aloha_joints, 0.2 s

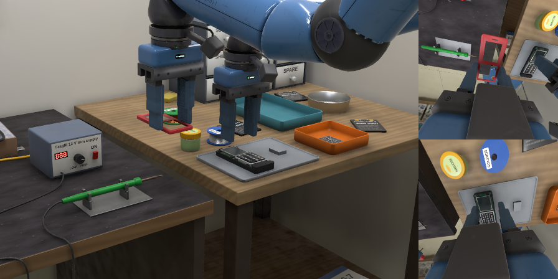R joints -23 30 60 -1 -89 38, 573 -7 54, 1 -1 -100, -26 -97 0, 44. L joints -6 27 76 0 -103 -9, 594 162 115, 1 1 -100, -26 -97 -1, 46. Torso joints 705. Base. Camera -62 927 439, 57 -75 -34, -79 -61 2
[-0.108, 0.471, 1.331, -0.008, -1.797, -0.157, 0.49, -0.403, 0.529, 1.043, -0.012, -1.562, 0.663, 0.47, 0.705, 0.000, 0.000, 0.000]

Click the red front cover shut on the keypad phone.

[-0.177, 0.447, 1.363, -0.009, -1.806, -0.088, 0.37, -0.353, 0.425, 1.262, -0.011, -1.679, 0.611, 0.47, 0.705, 0.000, 0.000, 0.000]
